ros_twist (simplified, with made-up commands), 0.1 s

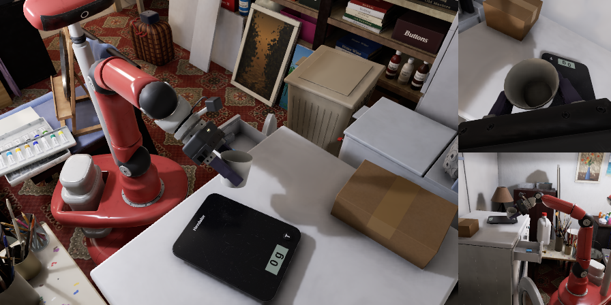R 427 -377 937, 74 -43 -52, -20 -88 44, 63. Camera 413 -860 1511, -1 69 -73, 100 0 -1

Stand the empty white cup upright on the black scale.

twist: {linear: {x: -0.021, y: -0.187, z: -0.005}, angular: {x: 0.81, y: -0.40, z: -0.65}}
gripper: {position: 0.057}
